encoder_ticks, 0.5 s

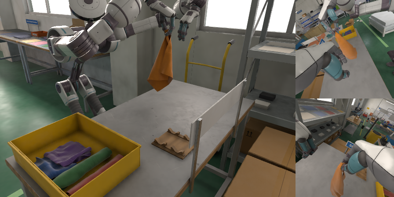R joints 127 20 -57 95 68 -101 66, 737 84 1300, -2 20 -98, 100 9 0, 0, tips 20 49 153, 28 64 155, 6 59 153. L joints 147 56 -96 83 135 -86 -43, 713 296 1245, -12 -3 -99, -22 98 0, 32, tips 21 -32 153, 30 -84 154, 6 -85 154. Torso joints 388. Base. Camera 1429 -954 1465, -57 71 -42, 78 63 1
3497,2272,1399,3134,2819,902,2801,0,20,49,153,28,64,155,6,59,153,3724,2682,959,2989,3580,1064,1562,32,21,-32,153,30,-84,154,6,-85,154,388,0,0,2048

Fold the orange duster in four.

3508,2263,1390,3122,2818,889,2791,0,25,77,141,29,42,145,7,53,149,3735,2690,939,2990,3582,1074,1583,32,21,-31,153,30,-84,154,6,-84,154,388,0,0,2048
